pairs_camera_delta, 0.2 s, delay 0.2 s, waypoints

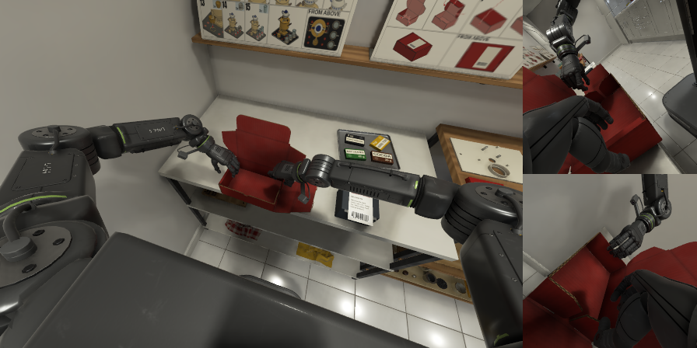R 67 26 659, 1 37 93, -88 -44 18, 16, tips 14 20 91, 14 59 92, 5 36 61, -9 34 53, -18 33 48. L -131 -5 689, 8 64 77, -94 -20 26, 47, tips 13 -10 105, 17 -70 105, 3 -69 105, -10 -70 102, -23 -72 92. Base. Head 18 55. Camera 1419, 0 -57 -82

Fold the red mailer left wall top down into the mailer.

R: position x=+7 y=-5 z=-35 rotation rx=-2.6 ry=-3.4 rz=+6.1 grip=-1 thumb thumb_x=+0 thumb_y=+0 thumb_z=+0 index index_x=+0 index_y=+0 index_z=+1 middle middle_x=+0 middle_y=+0 middle_z=+1 ring ring_x=+0 ring_y=+0 ring_z=+1 little little_x=+1 little_y=+0 little_z=+1 | L: position x=+28 y=-10 z=-14 rotation rx=+3.6 ry=-7.3 rz=-6.9 grip=+1 thumb thumb_x=+0 thumb_y=+0 thumb_z=+0 index index_x=+0 index_y=-1 index_z=+0 middle middle_x=+0 middle_y=+0 middle_z=+0 ring ring_x=+0 ring_y=+0 ring_z=+0 little little_x=+0 little_y=+1 little_z=+0 | base forward=+0 left=+0 turn_left=+0.0 | head pan=-0.8 tilt=+0.0
